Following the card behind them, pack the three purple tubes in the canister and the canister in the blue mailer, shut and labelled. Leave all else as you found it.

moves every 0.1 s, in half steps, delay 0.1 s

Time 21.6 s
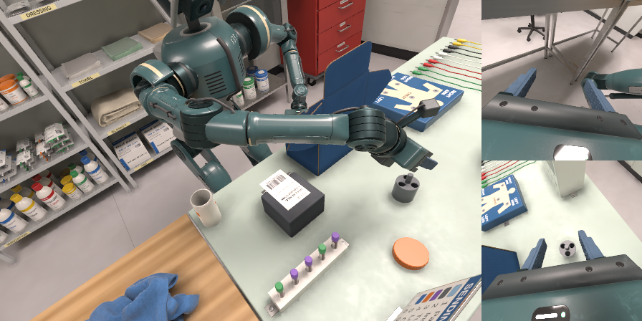C545 R574617348569568525535500406062e464574351 L522680450480542412403500522094e527618560

L533480539498492500500e462478529
L516492516e478494513
L504498502e492502503
Le498502500
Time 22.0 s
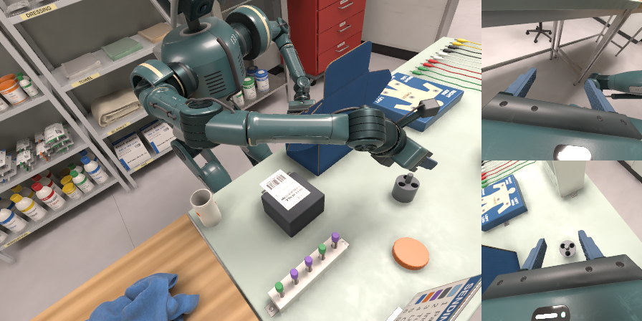C545 R574617348569568525535500406062e464574351 L528677457484541410402500518094e520613566

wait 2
R502504500500500500468
R504526501
R508552501
R510566499
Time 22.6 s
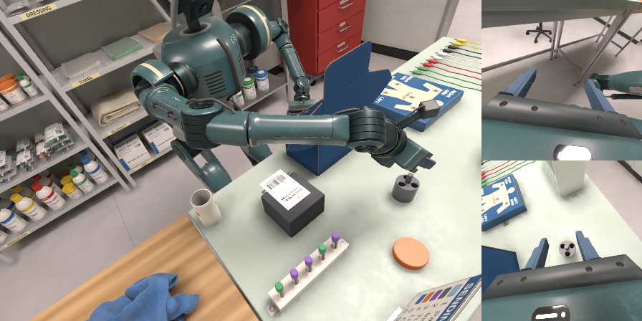C545 R575619348569568525535500406049e464575351 L528677457484541410402500518094e519613566

R510564499
R506550501
R504534501
R500516500
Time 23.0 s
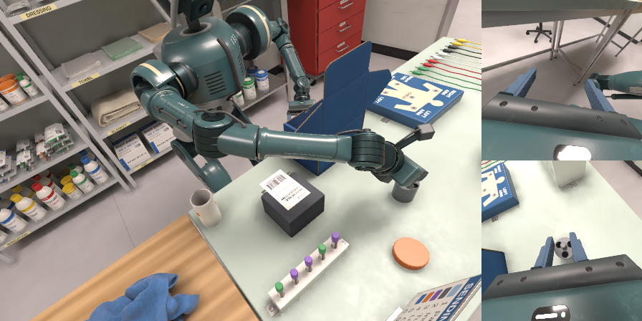C545 R577633348569568525535500406030e467584353 L528677456484541410402500518094e519613566

R500506500
hold
R500500500500500500476
hold
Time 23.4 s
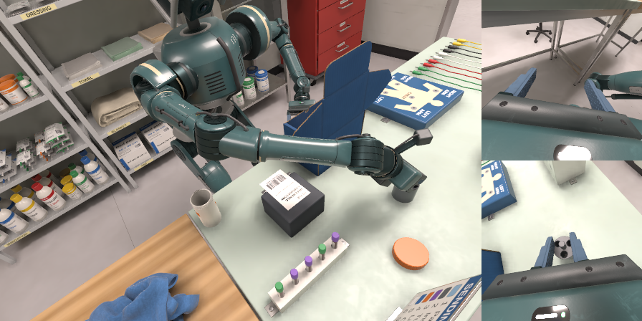C545 R577634348569568525535500406030e467585353 L528677457484541410402500518094e519613566

hold
hold
hold
hold
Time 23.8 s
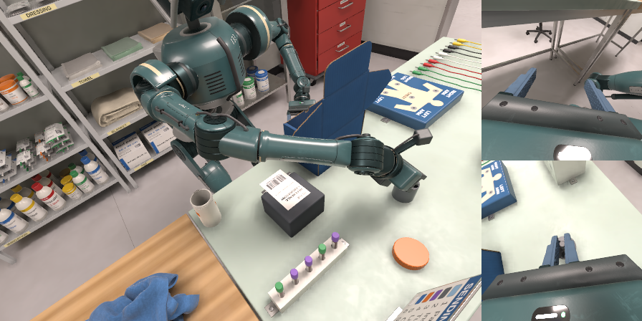C545 R577634348569568525535500406011e467585353 L528677456484541410402500518094e519613566

hold
hold
R498476500
R494452499502500500500
R472448494
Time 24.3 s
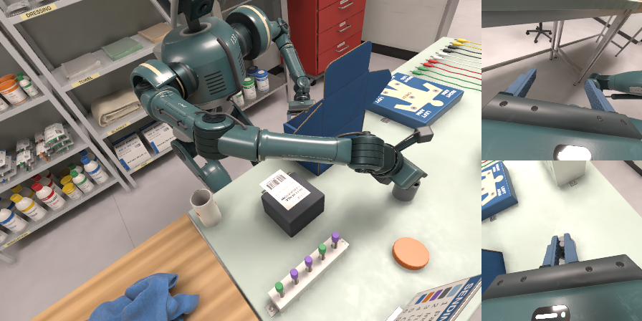C545 R577631348569568525535500406011e467584353 L528677456484541410402500518094e519613566

R447458491502502500500
R421458484
R405456484e401452455 L500500500
R397456483502500500500e394454462
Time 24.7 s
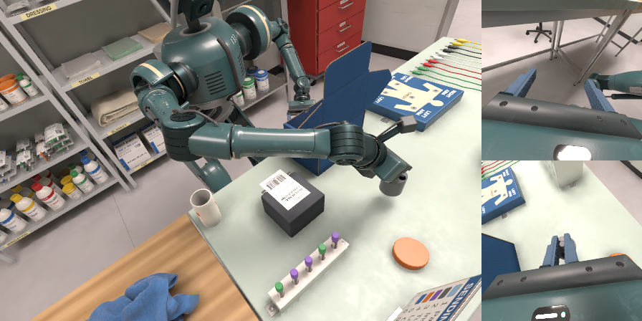C545 R561620345569568525533500406011e450572343 L528677456484541410402500518094e519613566

R395458482502502500500
R395460484502502500500
R395462484502502502500
R395462484502502502500
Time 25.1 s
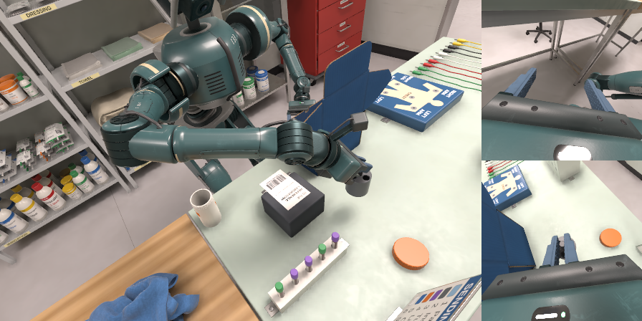C545 R538611341570567524531502405011e426566338 L528677457484541410402500518094e519613566

R393464486500502502500
R393466488500504502500
R393468488500504502500
R390472490500504502500
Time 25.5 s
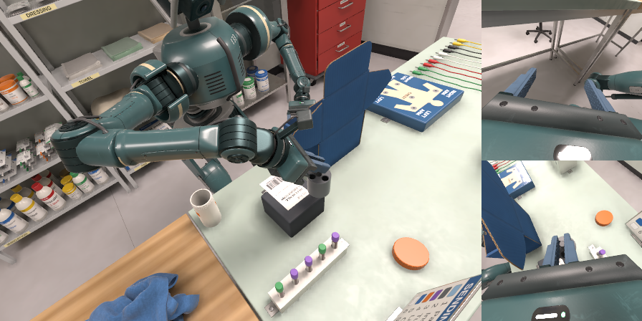C545 R515603339570568522528502404011e403566338 L528677457484541410402500518094e519613566

R390476494500504502500e394524525
R389480498500506502500
R389482502500506502500
R388488506500508502500
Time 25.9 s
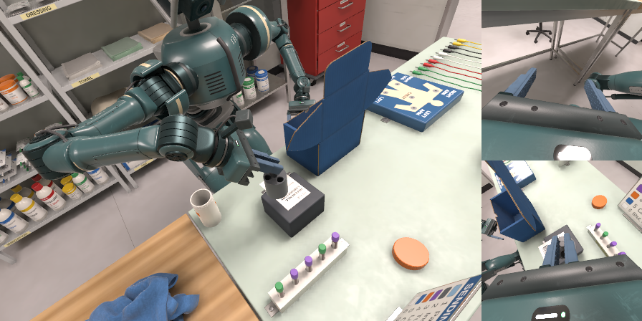C545 R495599338571568519525502403011e386571343 L528677457484541410402500518094e519613566

R388496510498510502500
R387502516498510502500
R387504518498510502500
R389508518500508502500e445596565
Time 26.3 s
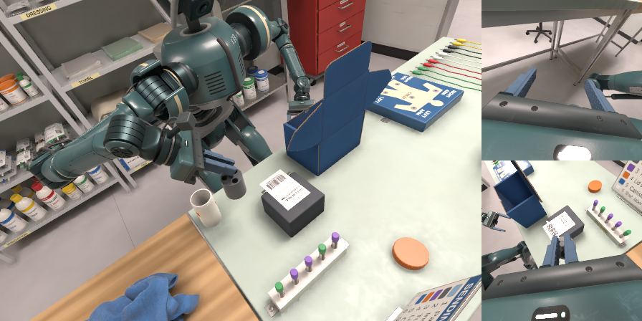C545 R468598342572568512517500401011e364593356 L528677457484541410402500518094e519613566

R389512518500508502500e459596569
R391516518500508500500e468594577
R391520518500506500500e473584581
R405522516500504500500e483564572
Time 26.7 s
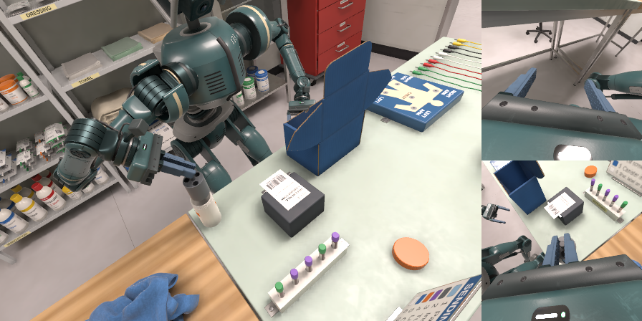C545 R447601345573568508511500401011e358609368 L528677457484541410402500518094e519613566

R424520510500504502500e489548557
R457514506
hold
hold
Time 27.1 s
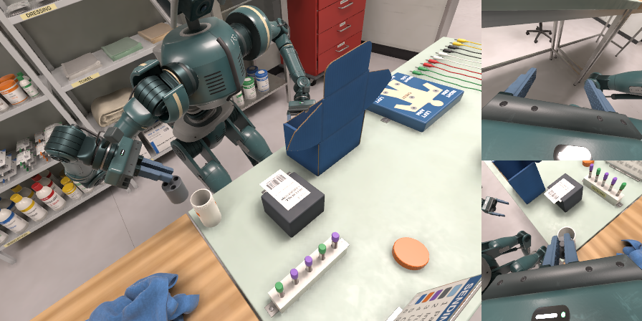C545 R434605348573568506509500400011e355620380 L528677457484541410402500518094e519613566

hold
R531500498
R561502498
R563508498
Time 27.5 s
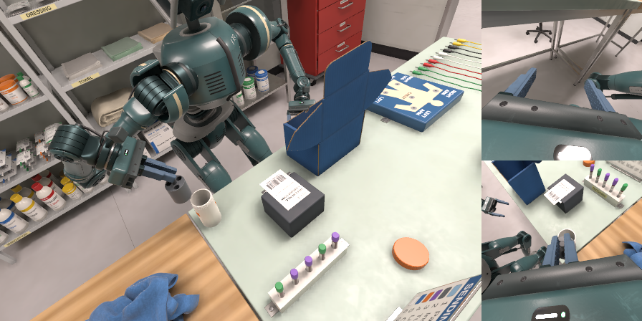C545 R441605347572569507509500400011e355616377 L528677457484541410402500518094e519613566

R547514498500500498500
R527518497e505500495
R510520499e503510504
R500522500
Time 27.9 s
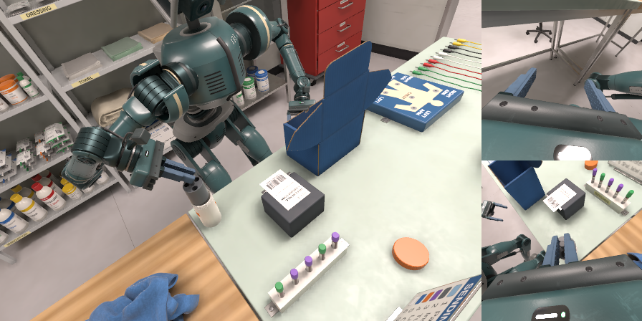C545 R447608347573568507509500400011e356614375 L528677457484541410402500518094e519613566

R498526500
R498544500
R500564498e494520529
R500574500e494522531
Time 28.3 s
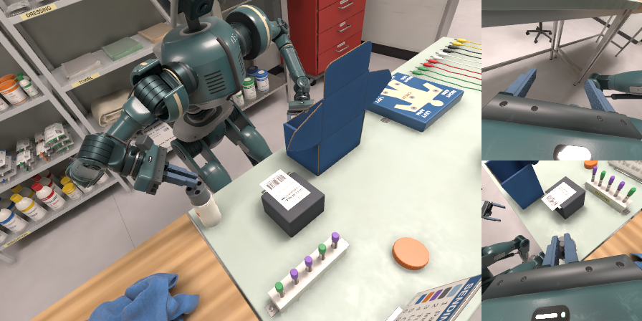C545 R447614347574567506509499400011e355618380 L528677457484541410402500518094e519613566

R500574500e494518531
R498572500e494514529
R498566500e495512526
R498556500e495508520
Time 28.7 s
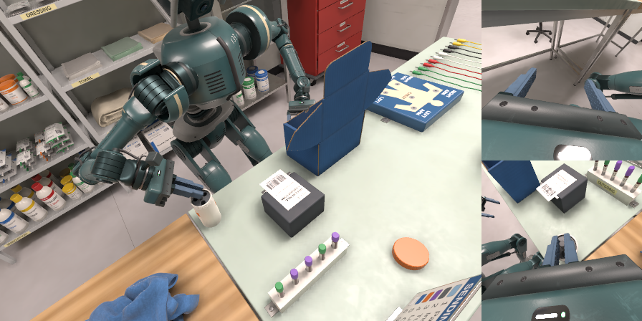C545 R447625347574567506509499400011e354621384 L528677457484541410402500518094e519613566

R500544498e499504510
R500532498
hold
hold
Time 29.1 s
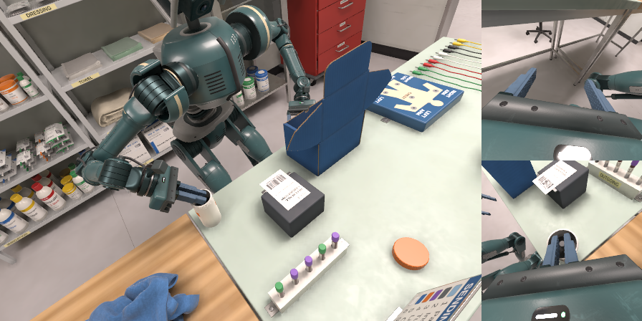C545 R447629347574567506509499400011e354623387 L528677457484541410402500518094e519613566

R498516500
hold
R498508500
R498502500501500504510
R498500500501500504505
hold
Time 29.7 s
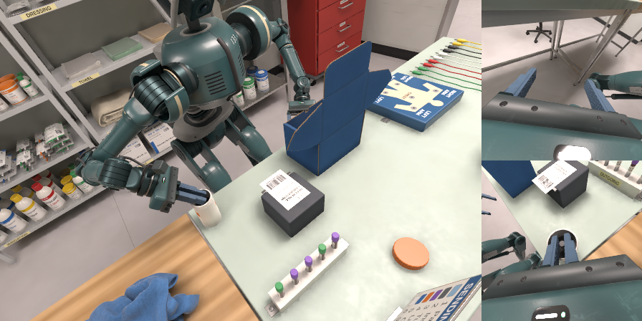C545 R447630347573568507509500400016e353622386 L528677456484541410402500518094e519613566

hold
R500500500500500500500
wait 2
R500472500
R502444498500500502520e504486468
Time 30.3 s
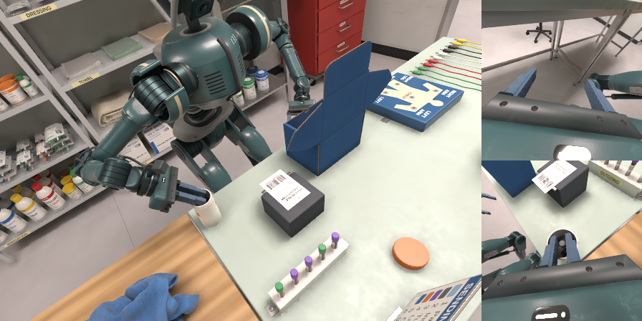C545 R447629347573568507509500400016e353621385 L528677457484541410402500518094e519613566

R515442494497502506500
R530454486495504509500
R556472475495504509500
R579488464495504509500
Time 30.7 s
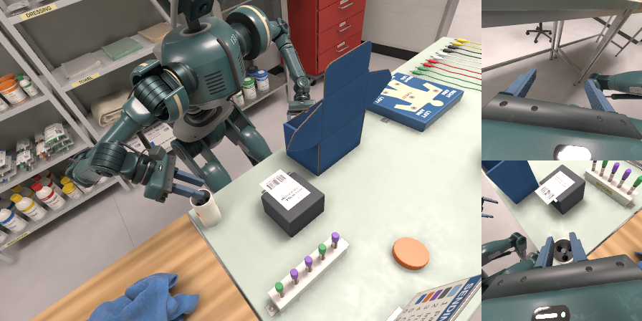C545 R450618346570571504508499400034e355615376 L528677457484541410402500518094e519613566

R594500458497504508500
R600506457497504506500
R600508457498504504500
R603508455
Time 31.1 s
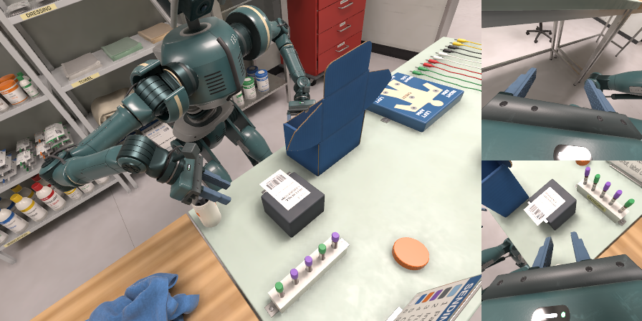C545 R469617337565576501505496400036e363595357 L528677456484541410402500518094e519613566

R601508455500502500500
R603508455
R601508455502500500500
R603510453502500498500
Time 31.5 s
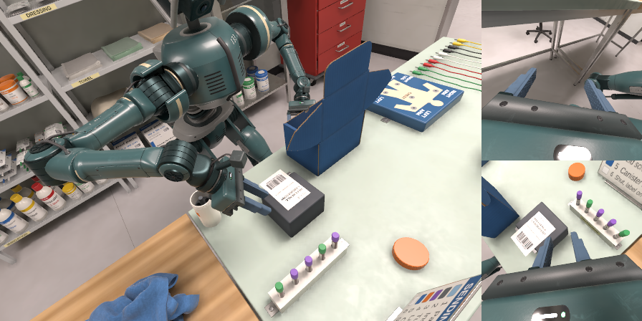C545 R494619327564577500504496400036e388572341 L528677456484541410402500518094e519613566

R603512453502498496500
R599514454503494494500
R586512459503494494500
R567510466502496496500
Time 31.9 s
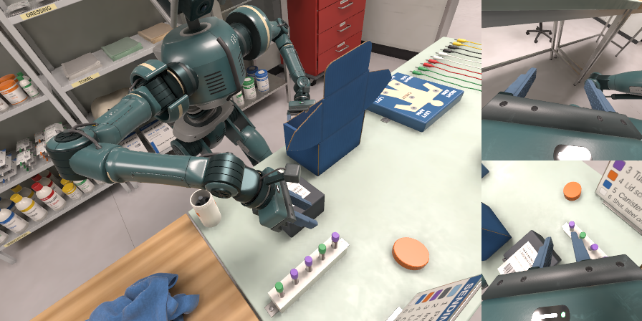C545 R513621319565576503507499400036e405569337 L528677457484541410402500518094e519613566

R537506481
R511502491500500498500
hold
hold
